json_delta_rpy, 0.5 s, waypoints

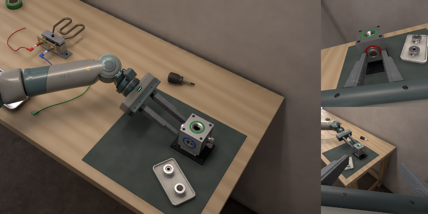R 439 -562 335, 73 54 -43, 57 -82 -6, 128. L 695 -170 64, -3 -93 -38, -99 7 -11, 37. Camera 125 -377 906, 56 26 -78, 48 -87 5

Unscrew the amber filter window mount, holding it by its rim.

{"right": {"position": {"x": 0.4, "y": -0.8, "z": -0.4}}, "left": {"position": {"x": 0.9, "y": -0.5, "z": 2.4}, "rotation": {"roll": -6.0, "pitch": -55.2, "yaw": 3.2}}}
